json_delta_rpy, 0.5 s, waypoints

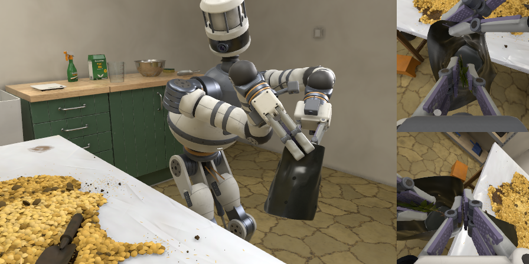R 567 -294 207, 77 -1 -64, 37 -81 46, 1. L 537 -235 171, 29 -71 -64, -93 -38 0, 13. Camera 953 -924 451, -73 63 -27, 66 75 -1

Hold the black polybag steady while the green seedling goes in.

{"right": {"position": {"x": 0.1, "y": 0.1, "z": 0.0}, "grip": 0.00}, "left": {"position": {"x": 4.8, "y": -14.3, "z": -24.7}, "rotation": {"roll": 0.0, "pitch": -0.1, "yaw": 0.0}, "grip": 0.10}}
